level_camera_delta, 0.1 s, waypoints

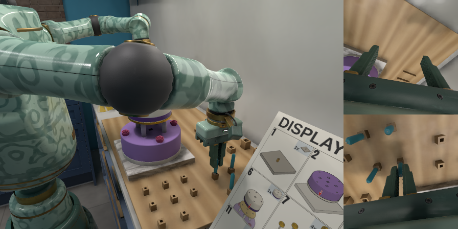R 118 362 501, 0 100 0, -91 0 -41, 9. L -106 239 930, 11 98 -15, 79 1 62, 80. Base. Camera 431, 0 40 91, 100 1 0

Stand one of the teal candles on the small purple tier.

R500485500500500499492 L500500499 B500500500
